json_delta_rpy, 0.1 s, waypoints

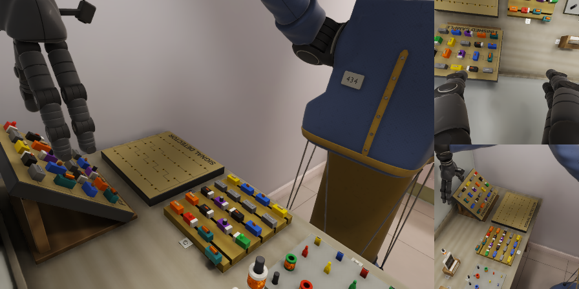R 947 -163 1081, 0 0 -100, 0 100 0, 152, tips 0 -92 177, 15 90 178, -15 90 178. Base. Camera 1048 276 1261, -63 -62 -47, -72 69 7

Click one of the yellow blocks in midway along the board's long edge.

{"arm": {"position": {"x": -1.4, "y": 1.4, "z": 0.0}, "rotation": {"roll": 0.0, "pitch": 0.0, "yaw": 1.0}, "grip": 0.96, "thumb": {"thumb_x": 0.0, "thumb_y": 9.0, "thumb_z": 0.0}, "index": {"index_x": 0.0, "index_y": -9.0, "index_z": 0.0}, "middle": {"middle_x": 0.0, "middle_y": -9.0, "middle_z": 0.0}}}
